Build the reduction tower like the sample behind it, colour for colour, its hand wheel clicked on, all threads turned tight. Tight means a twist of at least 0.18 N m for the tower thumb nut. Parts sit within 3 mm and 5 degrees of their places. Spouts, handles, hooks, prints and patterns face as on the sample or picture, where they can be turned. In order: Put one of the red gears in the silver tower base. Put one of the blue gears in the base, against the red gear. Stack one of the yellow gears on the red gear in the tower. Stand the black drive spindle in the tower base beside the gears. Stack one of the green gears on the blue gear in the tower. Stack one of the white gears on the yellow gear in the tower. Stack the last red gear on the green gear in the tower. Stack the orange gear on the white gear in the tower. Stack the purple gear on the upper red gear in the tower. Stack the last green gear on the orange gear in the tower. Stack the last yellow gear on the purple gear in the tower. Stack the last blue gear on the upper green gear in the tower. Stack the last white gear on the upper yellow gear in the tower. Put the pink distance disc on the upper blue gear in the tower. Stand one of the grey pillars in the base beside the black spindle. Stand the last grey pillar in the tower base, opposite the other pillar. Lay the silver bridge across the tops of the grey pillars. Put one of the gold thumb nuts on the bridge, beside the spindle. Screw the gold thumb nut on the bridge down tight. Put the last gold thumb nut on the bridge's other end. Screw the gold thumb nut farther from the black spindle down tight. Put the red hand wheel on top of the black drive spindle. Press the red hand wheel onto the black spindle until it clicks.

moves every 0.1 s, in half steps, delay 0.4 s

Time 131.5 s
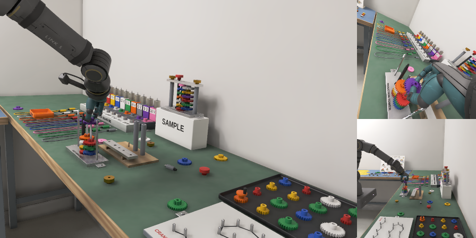C513 R439554467474596509515495599006t515525590i515551592m506537556e397473393

R502516501
R502530501
R501542498
R501544498
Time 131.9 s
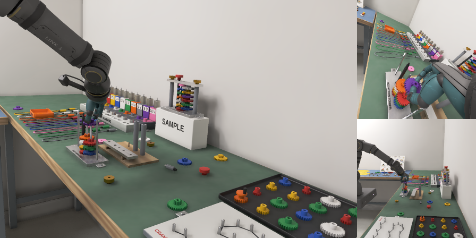C513 R439554467474596509515495599006t515525590i515551592m506537556e398473393

R501538498498502499500
R501530498
R500522500
hold
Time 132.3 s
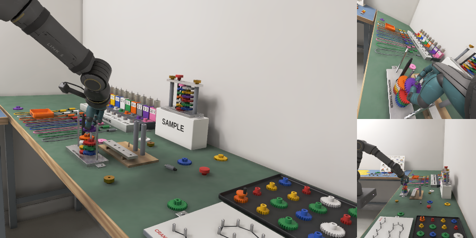C513 R439560467474596509515495599006t515525590i515551592m506537556e400474394

hold
R503502499
hold
hold
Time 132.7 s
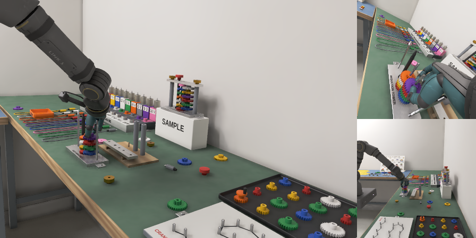C513 R439565467474596509516495599006t515525590i515551592m506537556e402475396

R500500500
R500498500t500501500i500499500
Rt500499500i500501500
R503494499
R503480499t500498500i500502500
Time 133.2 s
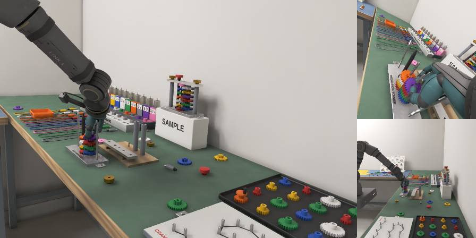C513 R439566467475596509516495599006t515525590i515551592m506537556e402475396

R503462499t500497500i500502500
R501428498t499494501i499506499m500500501
R505402496t499498500i499504499m500500503
R518400482502504501500t499498500i499504499m500499504
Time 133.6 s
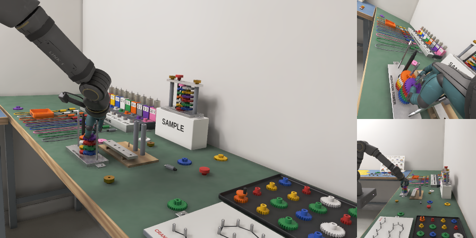C513 R439565467474596509516495599008t515525590i515552592m506537556e402475396

R535424464500508500500m500500504
R562468437500520500500
R585508415500532500500
R600536399500540500500t500501500
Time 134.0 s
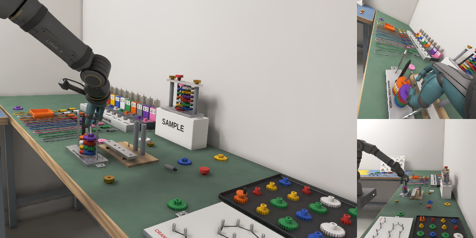C513 R439554467475596509516495599014t515520591i514557592m506537558e398473393

R606550391500544500500m500500501
R610556388500546500500
R610556388500546500500
R609556390500546500500
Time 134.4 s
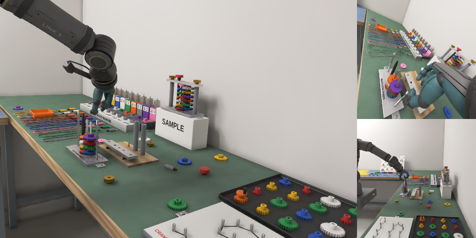C513 R448546458476596512527495596016t514519590i514558591m506537561e395471389

R607556389498546499500e555526502
R607556389498546499500
R606554391498546499500
R605552394500544500500
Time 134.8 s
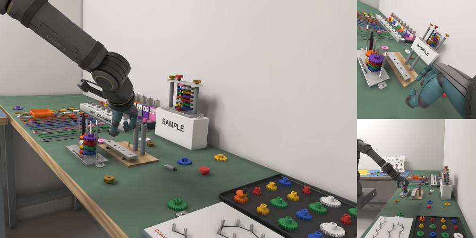C513 R468555438480596519552494585015t514520590i514558591m506537562e402473387

R595548403500540500500
R576540422501532498500
R555528445499524497500
R533516467499516497500
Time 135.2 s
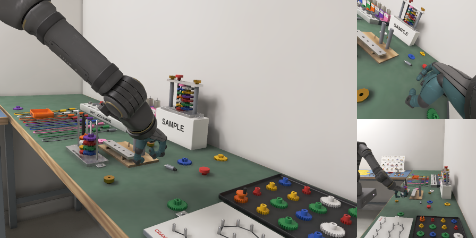C513 R487565418485596523574495567015t514520590i514558591m506537562e412478387

R517508484
R508502493500504500500
R504500497
hold
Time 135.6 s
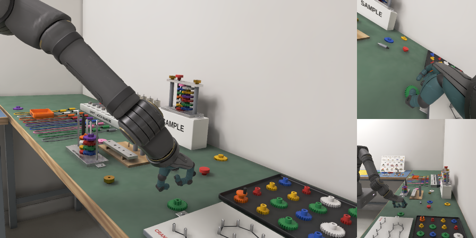C513 R502573403491596526587495550015t514520590i514558591m506537562e422485384

hold
hold
hold
hold
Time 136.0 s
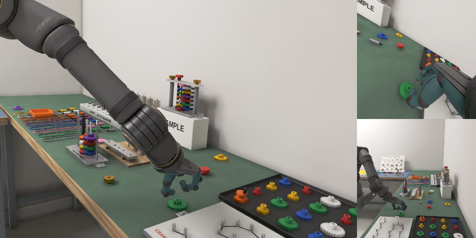C513 R505574401492596526588495546015t514520590i514558591m506537562e423486384

hold
R500508504500504500500
R500518509500510500500
R499528511500510500500
R498532508500510500500t500503500i500498500
R500532504t500505500i500495500
R501526503
Ri500495500
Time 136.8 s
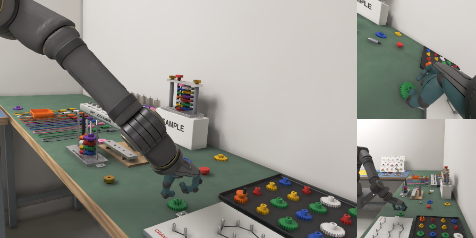C513 R505576402493596526590495543015t514520590i514558591m506537562e423486384

R500506500t500502500i500495500
Ri500497500
Rt500500501i500501500
Rt500499500i501498499
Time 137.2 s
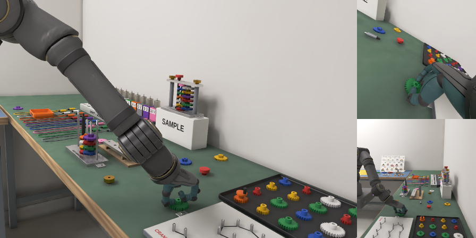C513 R505581403494596527591495540008t515525590i515554591m506537562e425488385

Rt500501500i501495498m500500497
hold
Rt500502500i501494498
Rm500500497
R500502500
R499494502m500500497
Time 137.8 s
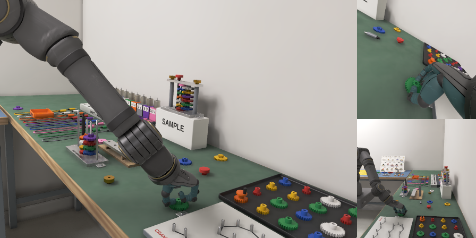C513 R505581403494596527591495540006t515526589i515552592m506537562e425488385

R499480502
R496456503i500497498m500500497
R494436508500498500500t500502499i500498499
R484432523500492500500t500501499m500500499
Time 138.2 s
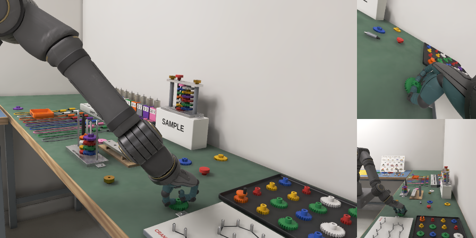C513 R505581403494596527591495540006t515526589i515551592m506537557e425488385

R471440539500482500500i500498499m500500501
R453446564500472500500m500500502
R440446581499466502500
R423444600499460502500
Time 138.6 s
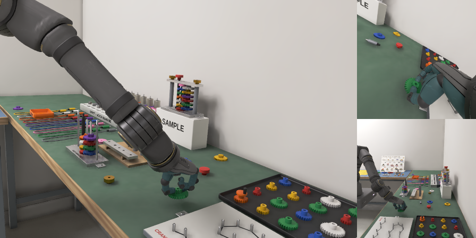C513 R504573404494596526591495541006t515525590i515551592m506537554e422485385

R411442610500454500500
R402444614500452500500t500502500
R398446614500450500500i501497499
R396452613499452502500t500503499m500500499
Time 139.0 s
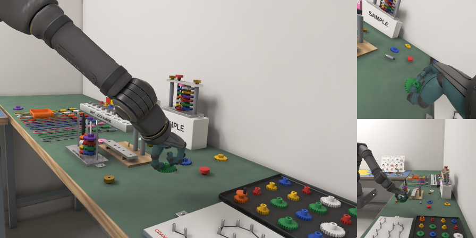C513 R495563416489596525583495556006t515526590i515551592m506537556e414480386

R392456613501452503500t500504498i501496498m500500498
R388462611501452503500
R386466607502452501500t500505498i500495498m500500498
R384472602500454500500m500501498
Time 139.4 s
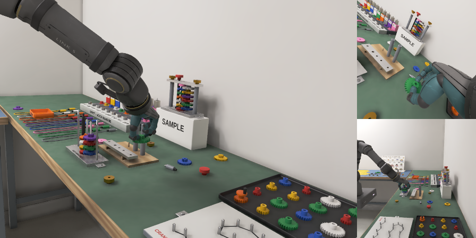C513 R477553436483596520563495578006t515525590i515551592m506537556e405474388

R385478596500456500500
R396486583501462503500
R412494569501468503500
R436506550502474501500t501504499
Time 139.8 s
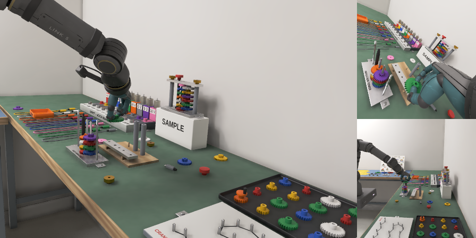C513 R456547456477596514537495593006t515526590i515551592m506537554e398472389

R458518532500480500500t501502499i501497499m500499501
R478524516500486500500m500499502
R492520507502490501500i500498499m500499503
R497514501
